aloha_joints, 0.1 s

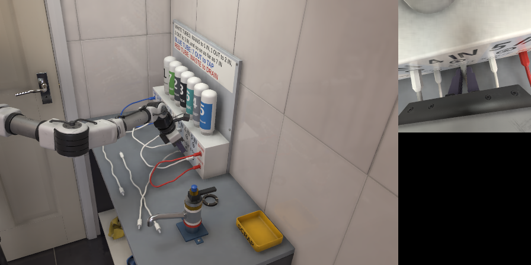R joints 53 90 -98 86 72 -59 40, 910 -99 53, 48 -1 -88, -1 -100 0, 12. Torso joints 648. Base. Camera 420 -1169 856, 40 75 -52, 90 -44 5
[0.917, 1.564, -1.712, 1.502, 1.255, -1.032, 0.701, 0.11, 0.648, 0.000, 0.000, 0.000]

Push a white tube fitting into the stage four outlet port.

[0.921, 1.564, -1.713, 1.510, 1.257, -1.034, 0.702, 0.00, 0.648, 0.000, 0.000, 0.000]
